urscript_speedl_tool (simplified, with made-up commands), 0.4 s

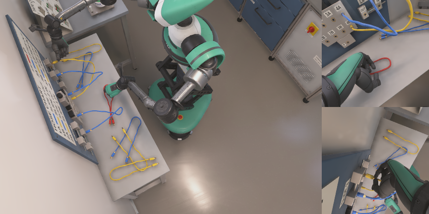R -579 1158 722, 5 55 -83, -21 82 53, 0, tips 16 39 107, 19 55 109, 7 46 63, -11 43 55, -22 42 51. L -324 1378 652, -7 97 24, 95 0 31, 5, tips 18 -32 106, 18 -61 108, 6 -43 74, -10 -40 66, -22 -39 59. Base. Camera 2209, -2 93 36, 100 2 0

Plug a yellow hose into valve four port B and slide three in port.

right: speedl(in_tool([0.019, -0.003, 0.008, 0.00, 0.00, 0.00]), a=5)
right: rq_move(255)
right: set_thumb([0.000, 0.000, 0.000])
right: set_index([0.000, 0.000, 0.000])
right: set_middle([0.000, 0.000, 0.000])
right: set_ring([0.000, 0.000, 0.000])
right: set_little([0.000, 0.000, 0.000])
left: speedl(in_tool([0.000, 0.000, 0.000, 0.00, 0.00, 0.00]), a=5)
left: rq_move(242)
left: set_thumb([0.000, 0.000, 0.000])
left: set_index([0.000, 0.000, 0.000])
left: set_middle([0.000, 0.000, 0.000])
left: set_ring([0.000, 0.000, 0.000])
left: set_little([0.000, 0.000, 0.000])
set_base([0.000, 0.000, 0.000])
